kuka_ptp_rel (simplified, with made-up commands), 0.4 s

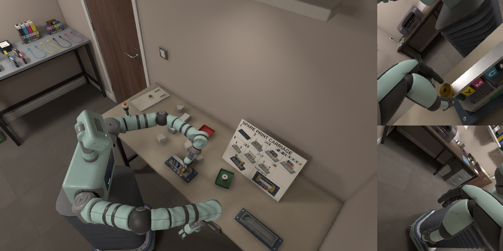R joints 119 50 -127 61 -98 139 -53, 523 -309 181, 0 1 -100, -95 -30 0, 63, tips 13 2 105, 18 77 106, 3 77 105. L joints 83 41 -62 69 -99 113 56, 515 100 103, -1 1 -100, 68 74 1, 21, tips 13 -16 105, 13 -63 106, 5 -37 62. Torso joints 226. Base. Camera 520 -668 1314, 0 67 -74, 100 -2 -1

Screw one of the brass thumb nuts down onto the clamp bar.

R: PTP_REL {A1 -0.02, A2 -0.09, A3 -0.06, A4 -0.16, A5 -0.01, A6 0.07, A7 -0.15}
R: GRIP(63.0)
L: PTP_REL {A1 -14.34, A2 8.35, A3 14.23, A4 24.40, A5 -12.08, A6 -27.21, A7 66.97}
L: GRIP(21.6)
